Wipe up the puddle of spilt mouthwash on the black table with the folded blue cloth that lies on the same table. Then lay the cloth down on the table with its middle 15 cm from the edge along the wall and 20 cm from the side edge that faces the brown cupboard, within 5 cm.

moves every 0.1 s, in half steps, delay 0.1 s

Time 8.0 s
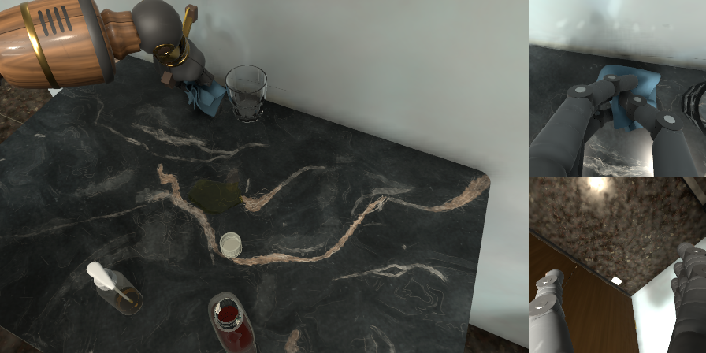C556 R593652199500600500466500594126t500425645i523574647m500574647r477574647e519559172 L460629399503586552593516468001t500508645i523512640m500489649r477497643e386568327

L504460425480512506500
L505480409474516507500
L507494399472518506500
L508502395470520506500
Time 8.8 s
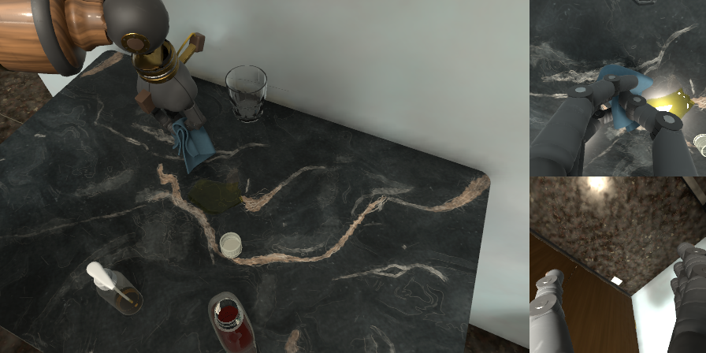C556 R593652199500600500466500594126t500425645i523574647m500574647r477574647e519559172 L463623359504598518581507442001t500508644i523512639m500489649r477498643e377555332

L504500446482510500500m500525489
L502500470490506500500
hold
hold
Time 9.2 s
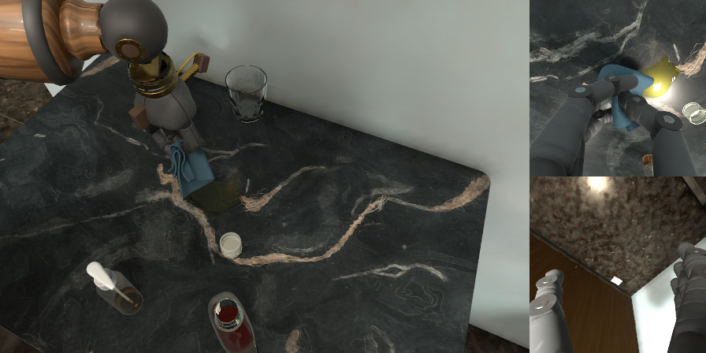C556 R593652199500600500466500594126t500425645i523574647m500574647r477574647e519559172 L464623349505600508577502436001t500508644i523512639m500489649r477498643e376556331

L500500500
hold
hold
hold
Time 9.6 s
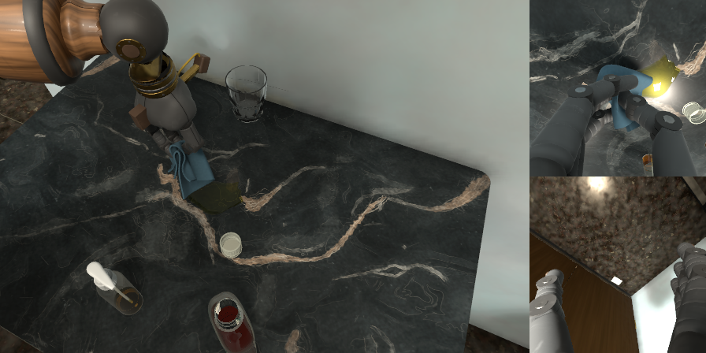C556 R593652199500600500466500594126t500425645i523574647m500574647r477574647e519559172 L464623349505600508577502436001t500508644i523512639m500489649r477498643e377557331

hold
hold
hold
hold
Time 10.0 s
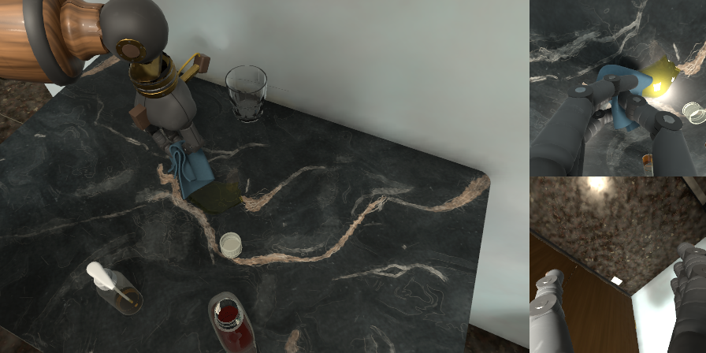C556 R593652199500600500466500594126t500425645i523574647m500574647r477574647e519559172 L464623349505600508577502436001t500508644i523512639m500489649r477498643e377557331

hold
hold
L501518488
L501538476
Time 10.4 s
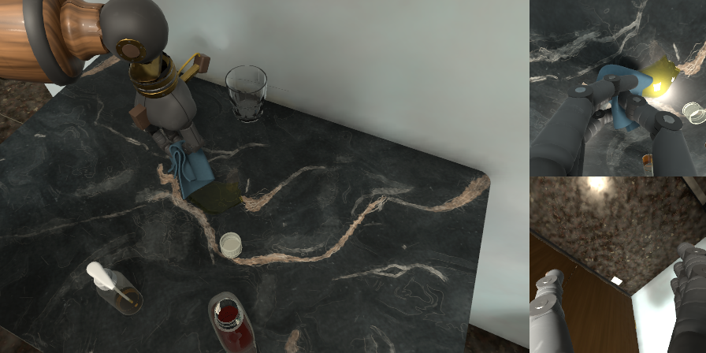C556 R593652199500600500466500594126t500425645i523574647m500574647r477574647e519559172 L464624349505600508577502436001t500508644i523512639m500489649r477498643e377557331

L501546467
L501548465
L503550466
L505548466
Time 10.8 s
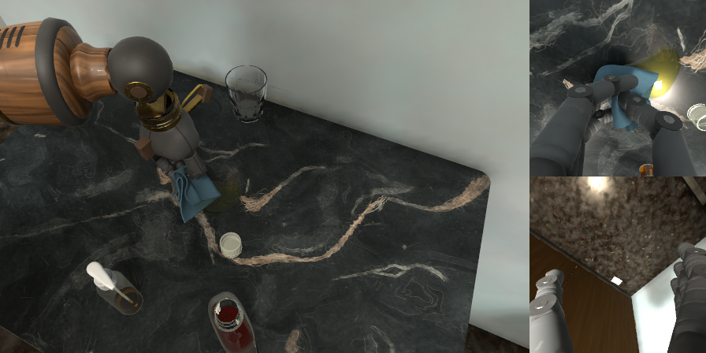C556 R593652199500600500466500594126t500425645i523574647m500574647r477574647e519559172 L464633343505600508577501436001t500508644i523512639m500489649r477498643e377569323

L514534462
L528518457
L539510459
L546508465
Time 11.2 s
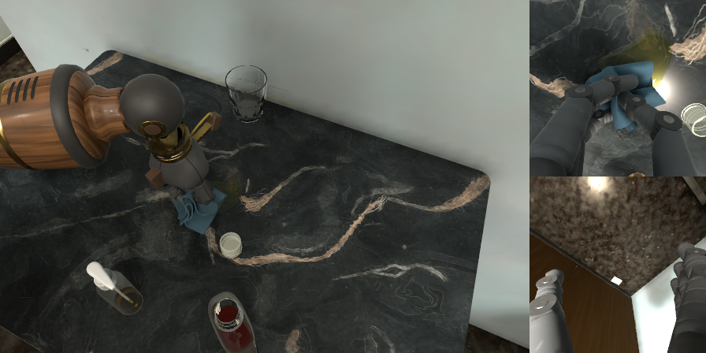C556 R593651199500600500466500594126t500425645i523574647m500574647r477574647e519559172 L468640334505600508577502436001t500507644i523512639m500488649r477498643e381581312

L553508481
L558508498
L557508512
L555508522
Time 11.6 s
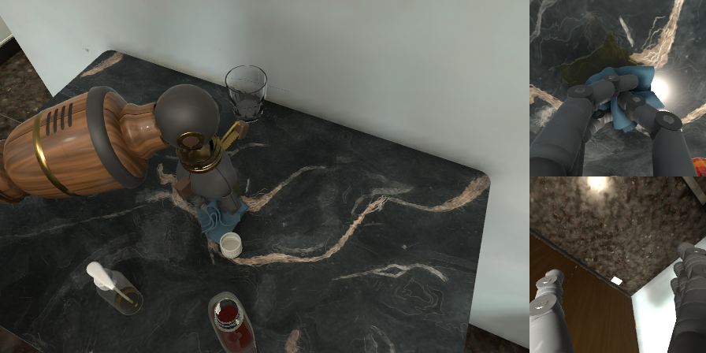C556 R593652199500600500466500594126t500425645i523574647m500574647r477574647e519559172 L478640330504600508577502436001t500507644i523512639m500488649r477498643e393591303

L548508533
L540508543
L522508552
L504508558
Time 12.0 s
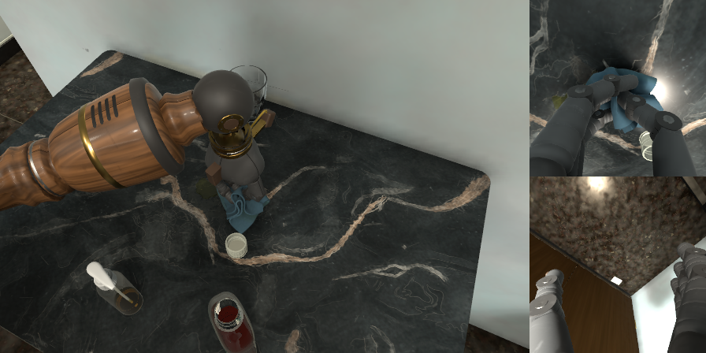C556 R593652199500600500466500594126t500425645i523574647m500574647r477574647e519559172 L489640338504600508577502436001t500507644i523512639m500488649r477498643e406592303

L482506555
L465506550500500500500
L452504535
L442504522
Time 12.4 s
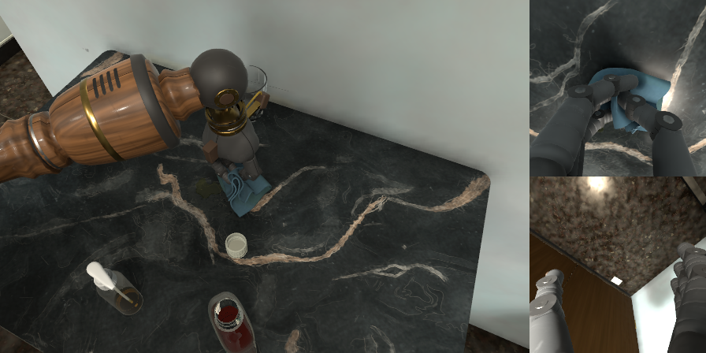C556 R593652199500600500466500594126t500425645i523574647m500574647r477574647e519559172 L485640348504600508577502436001t500507644i523512639m500488649r477498643e405588309

L438504511
L438504505
L440504495
L447504482
